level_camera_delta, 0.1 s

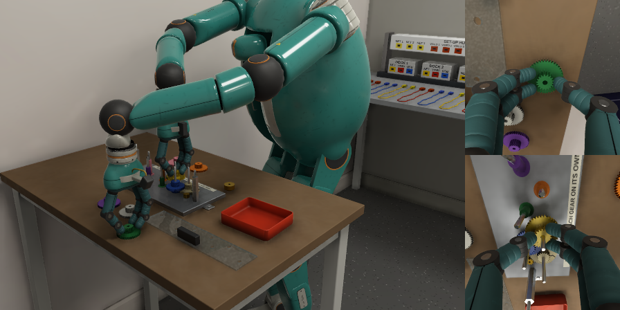R -147 447 1090, 1 100 1, 67 -1 74, 10, tips 0 -16 145, 12 12 147, -12 11 146. L -222 483 870, 1 100 0, -67 1 -74, 21, tips 0 22 146, 12 -16 146, -12 -15 146. Base. Camera 506, 0 35 94, 100 0 0

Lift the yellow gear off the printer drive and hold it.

R500478500500500500490t500507498i500493498m500494498 L500489500500500500501t500499500i500500500m500497500 B500500500
